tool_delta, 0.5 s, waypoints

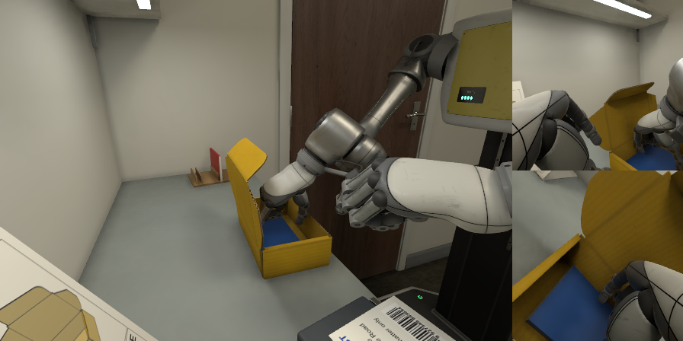R 46 302 501, -2 96 27, -96 5 -27, 54, tips 11 3 133, 17 98 135, 6 47 80, -11 43 71. L 138 172 311, -27 75 61, 91 40 -8, 18, tips 15 -27 134, 16 -75 135, 7 -47 80, -11 -44 71. Base. Camera 343, -1 32 95, 100 2 0

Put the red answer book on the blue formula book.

R442494450480500505483t502512501i499488501m500500500r500500499 L501500500500500500499t500500500i500500500m500500500r500500500 B500500500
